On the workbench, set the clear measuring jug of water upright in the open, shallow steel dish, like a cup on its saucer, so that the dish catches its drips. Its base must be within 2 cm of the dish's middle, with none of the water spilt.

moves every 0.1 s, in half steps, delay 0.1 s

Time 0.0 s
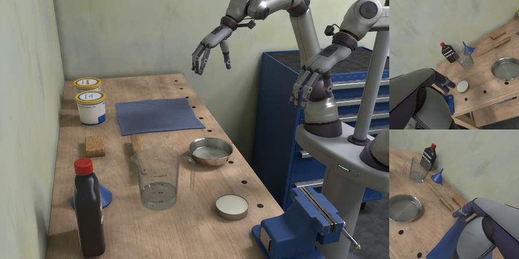C527 R517604582500600500414500449105t516488636i528615637m506616638r482616634 L583597496501600500586499551106t517512636i528385637m506384638r482384634

hold
Lt500502500i500497499m500499500
Lt500509497i501489495m500493497r500497499
Lt499518491i502479487m500488492r499492495
Lt501523484i503476481m500479485r498482488
Lt501520484i502482482m500480484r497476482
Lm500487489r498483486
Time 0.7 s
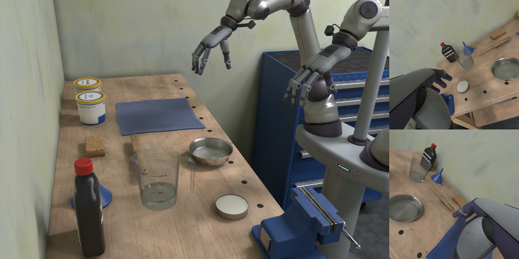C527 R517604582500600500414500449105t516488636i528615637m506616638r482616634 L583597496501600500586499551106t517533624i531362622m505367627r481371626

Lt498505494m500492492
Lt499502497m500495494r499495494
Lm500496496
L497502498502500501500t501493506i499505505m500505505r501505505
L492506494506498505500t500491509i499510510m500510510r501506506
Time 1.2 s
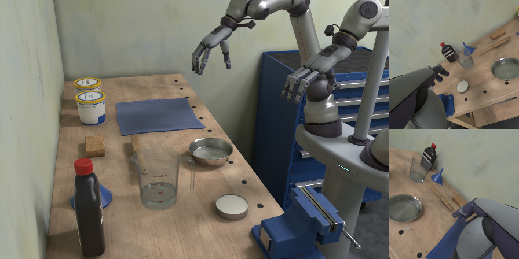C527 R517604582500600500414500449105t516488636i528615637m505616638r482616634 L583597496501600500586499551106t516541615i532356615m506355615r479355612

L483512490513496509500t500495504i500503502m500501501
L471518486519494514500t500500499i500501500m500501500
L463524480523492519500t500498502i500503503m500504503r500504504
L458528476527488525500t500493504i500506504m500505503
L456530475527488525500t500499500i500499500m500500501r500501501
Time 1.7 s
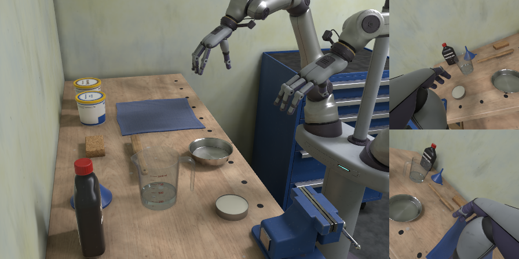C527 R517604582500600500414500449105t516488636i528615637m505616638r482616634 L575602493488598516583502555106t516533622i531364622m505363623r480363620

L453532476527488525500t500500501i500502502m500501502r500501501
L455530477527486525500t500493504i500505503m500503502r500501500
L455532477525484523500t500501500i500501501m500501501
L455532477525484523500t500499500i500501500m500501500
L454534478525484523500t500494503i500504502m500503501
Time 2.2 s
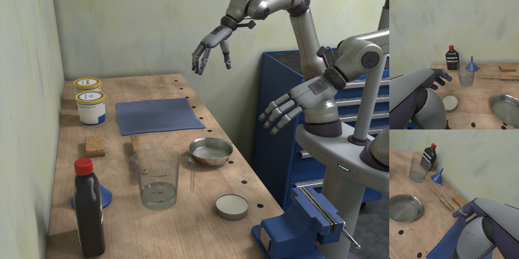C527 R517604582500600500414500449105t516488636i528615637m505616638r482616634 L562610487463586536575504567106t517529625i530367624m506365625r480366621

L454534478522482524500t500501500i500499500m500500501
L452534477522482524500t500498502i500501501m500501501
L452536477522482524500t500494503i500503502m500502501
L449536478521480525500t500504498i500499500m500499500
L448538479519478524500
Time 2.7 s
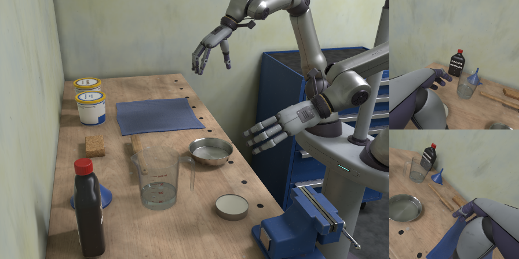C527 R517604582500600500414500449105t516488636i528615637m505616638r482616634 L547619482439565545561503579106t517524629i530370626m505367626r480366621

L448540479518476523500
L449540478518476523500
L448538479515474523500
L447538484513474522500
L447538484512472524500
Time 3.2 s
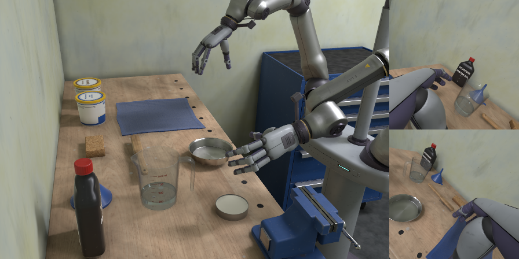C527 R517604582500600500414500449105t516488636i528615637m505616638r482616634 L532628476417543537541501591106t516532624i530367625m505365626r480366621

L447538484509470524500
L447538488508470523500
L447538488506470522500
L449536488503470522500
L453534490503472522500
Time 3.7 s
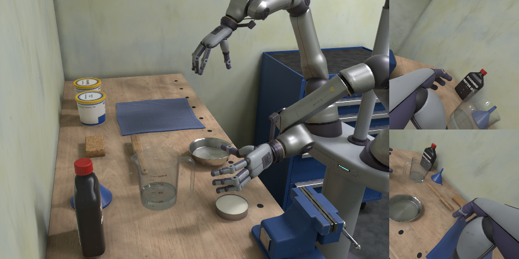C527 R517604582500600500414500449105t516488636i528615637m506616638r482616634 L517638471403521514515500599106t516532624i530367625m505365626r480366621

L459530495502476521500
L468524496500480517500
L480516500499486512500
L490508500501492506500
L496504499500496503500
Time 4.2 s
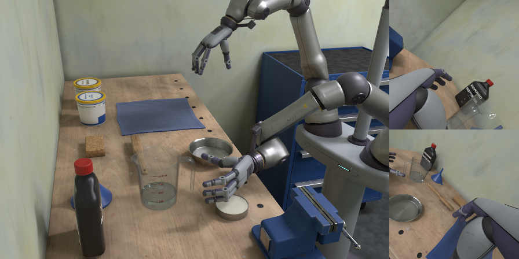C527 R517604582500600500414500449105t516488636i528615637m505616638r482616634 L508644469400506496496500600106t516532624i530367625m506365626r480366621

hold
L500500500
hold
L493500500t500495503i499505504m500506504r500504504
L478500499t500490506i499511508m500512508r501510508
L461502499t500488507i499512508m500512508r501511508
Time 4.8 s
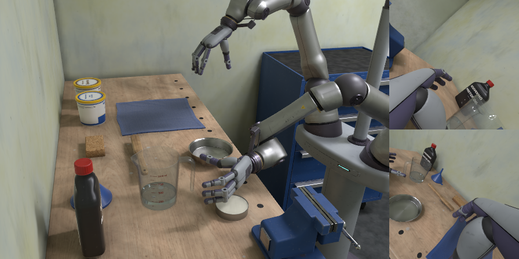C527 R517604582500600500414500449105t516488636i528615637m505616638r482616634 L507644468400505495495500600106t516531625i530368626m506366626r481366622

L445502497t500492505i499506504m500505504r501506504
L437504498i500503502m500503502r500504503
L434502499t500498501
L437502498t500502499i500503501m500502501r500502501
L450502498t500497500i500506502m500504501
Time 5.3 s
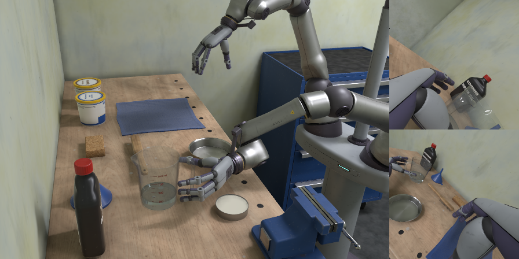C527 R517604582500600500414500449105t516488636i528615637m505616638r482616634 L493644468400505495495500600106t516519632i529379634m506378634r482377630

L462502497t500499500i500499500m500500501
L476502499i500498500m500499500
L487500501i500497499
hold
hold
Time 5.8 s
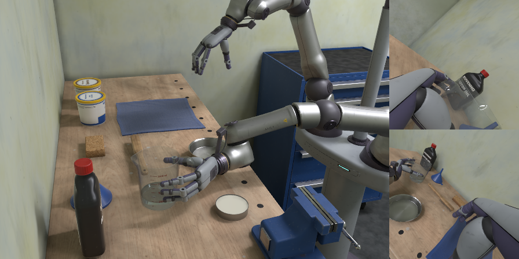C527 R517604582500600500414500449105t516488636i528615637m505616638r482616634 L483645467400505495495500600106t516518632i529379634m506378635r482378631

L500500500
hold
Lt500497503i499506503m500506503r500504503
hold
Lt500495503r501505503
Lt500492503i500504502m500505501r501506501
Lm500505500r501507500
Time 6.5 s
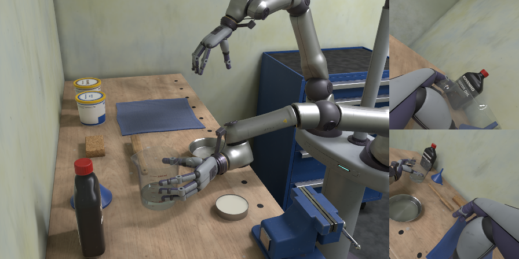C527 R517604582500600500414500449105t516488636i528615637m505616638r482616634 L483645467400505495495500600106t516514635i528385637m505384638r482383634

Lt500497501i500503501m500505500
Lt500501500i500499500m500505500r500505500
Lm500505500r501506500
Lt500499500i500502500m500501500r500504500
Lt500489503i499507502m500502500
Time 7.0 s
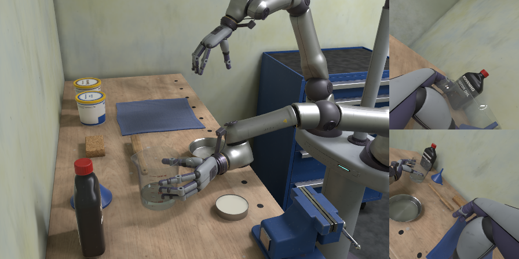C527 R517604582500600500414500449105t516488636i528615637m505616638r482616634 L483645467400505495495500600106t516513635i528385637m506390638r483392634

Lt500480504i499512503m500504500r500503500
Lt501473505i499514504m500507501r500504501
Li499514503m500508500
Lt501473504i499517502m500510500r500505501
Lr500504500
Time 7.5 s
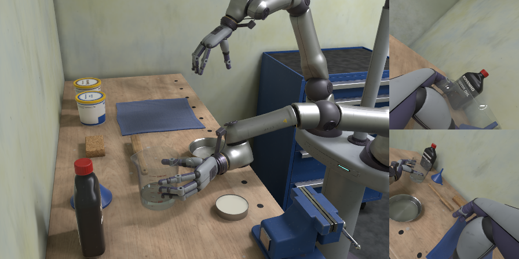C527 R517604582500600500414500449105t516488636i528615637m505616638r482616634 L483645467400505495495500600104t516510636i528388638m506390638r483393634

Li499515502
hold
L500496500
L500490500r500505501
L500484500
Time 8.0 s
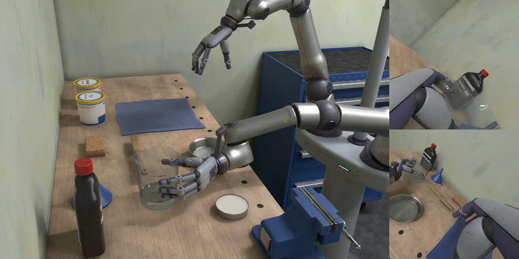C527 R517604582500600500414500449105t516488636i528615637m506616638r482616634 L483645467400505495495500600103t516510636i528389638m505391638r483393634

L500478500
L500480500
L500488500
hold
hold
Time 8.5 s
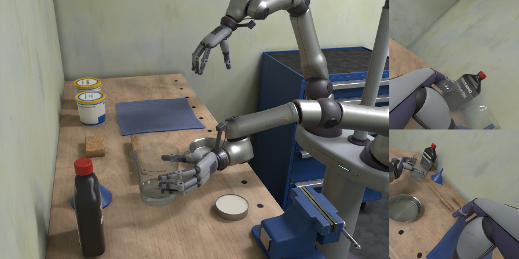C527 R517604582500600500414500449105t516488636i528615637m505616638r482616634 L483641467400505495495500600103t515510636i528389638m506391638r483393634

L500486500
L502472501
L509448512t503473504r500504500
L515438526
L532440551
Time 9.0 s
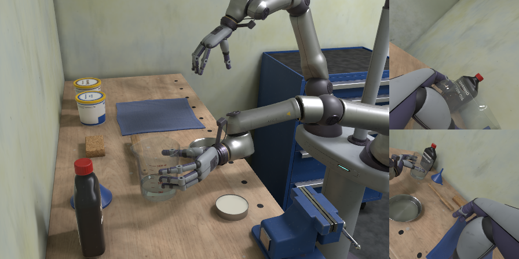C527 R517604582500600500414500449105t516488636i528615637m506616638r482616634 L484636468400505495495500600103t515510636i528389638m505391638r483393634

L547458574
L555472590t503474504r500505501
L556486593
L556492593
L557494594
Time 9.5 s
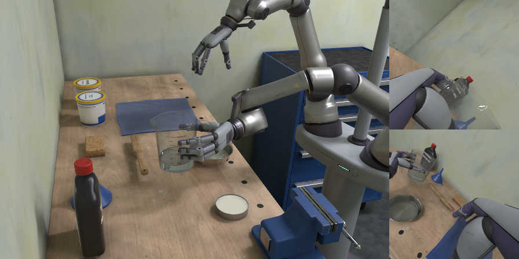C527 R517604582500600500414500449105t516488636i528615637m506616638r482616634 L496625488400505495495500600103t516510636i528389638m506391638r483394634

L557498594
L557502594
L554504592
L552506585
L544508575
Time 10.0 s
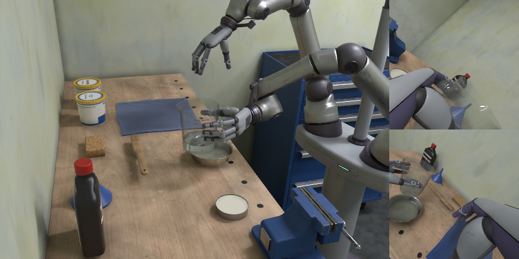C527 R517604582500600500414500449105t516488636i528615637m506616638r482616634 L512625513400505495495500600103t516510636i528389638m505391638r483394634

L535510561
L523510539
L513510522
L506506512
hold
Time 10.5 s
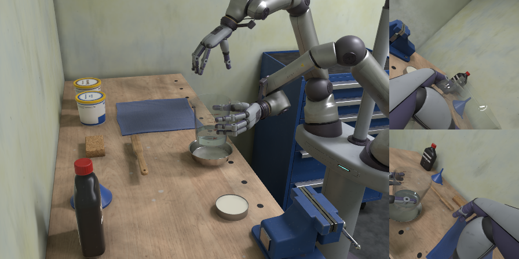C527 R517604582500600500414500449105t516488636i528615637m506616638r482616634 L520627527400505495495500600103t516510636i528389638m506391638r483394634

hold
hold
L498510499
L498522499
L500534500
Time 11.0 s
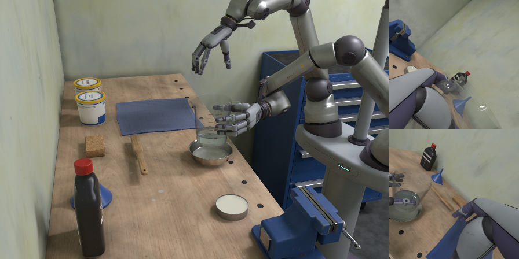C527 R517604582500600500414500449105t516488636i528615637m505616638r482616634 L521628528400505495495500600103t516510636i528389638m505391638r483394634

L500540500
L499542502
L499534502502500501500
L500526500
L501520498
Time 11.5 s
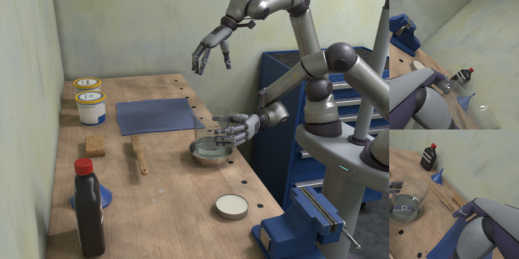C527 R517604582500600500414500449105t516488636i528615637m505616638r482616634 L520639528400505495495500600103t516510636i528389638m506391638r483394634

L500514500
L500508500t501474504i500515503r500504500
hold
hold
L500506500t500487503i500507502m500505501r500502500
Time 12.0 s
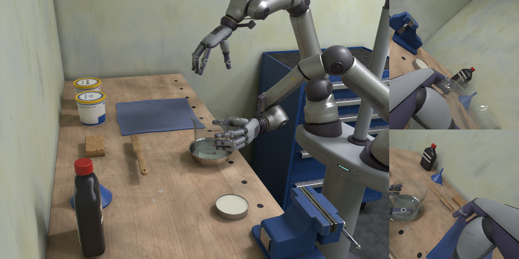C527 R517604582500600500414500449105t516488636i528615637m505616638r482616634 L521641528400504495495500600103t517510636i528389638m505391638r483394634

L503506500t501500500i500500499m500499500r500500501
Lt500501500i500499500r500499500
L503504500t500501500i500498500m500498500r500498500
L507502500t499501500i500498500m500498500r500497500
L512500501t499502499i500497499m500497500r500497500
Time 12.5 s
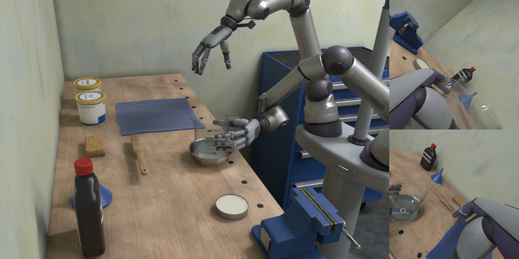C527 R517604582500600500414500449105t516488636i528615637m506616638r482616634 L521642528400505495495500600106t518513636i528388638m505390638r483393634

L520498500t499508496i501493496m500490497r499488497
L529496501t500511494i501488494m500486494r499486495
L543496502t501514492i502485491m500488493r498484493
L552494504t500511493i501487490m500486491r498485491
L562490503t503508495r499491494
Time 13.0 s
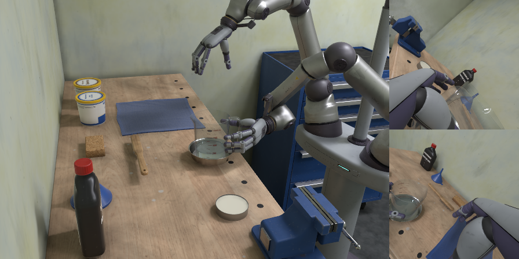C527 R517604582500600500414500449105t516488636i528615637m505616638r482616634 L528641528400505495495499600106t517524630i529375632m505376633r482377629

L572488503t501504497r499494496
L575482503t499501498r500498498
L572478503
L553482502500500500500
L536488502
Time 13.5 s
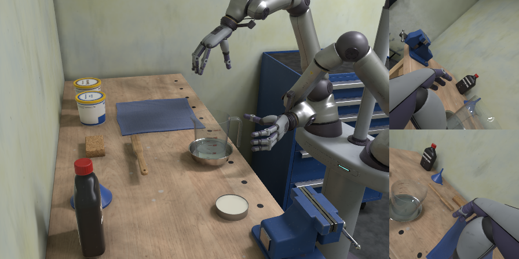C527 R517604582500600500414500449105t516488636i528615637m505616638r482616634 L547637529400505495495500600106t517530626i530367625m505366626r481367622

L514494501
hold
L500500500
hold
hold
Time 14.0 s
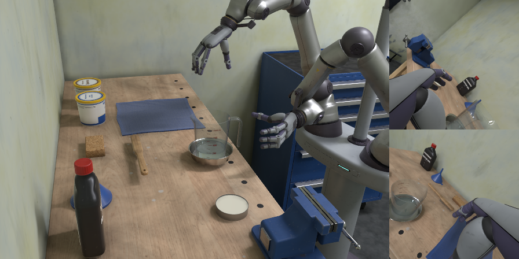C527 R517604582500600500414500449105t516488636i528615637m505616638r482616634 L552636529400505495495500600106t516529626i530367625m506366626r481367622

hold
hold
hold
hold
hold
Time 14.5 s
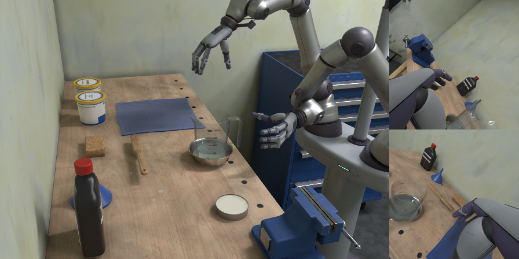C527 R517604582500600500414500449105t516488636i528615637m506616638r482616634 L552636529400505495495500600106t516529626i530367625m506366626r481367622

done
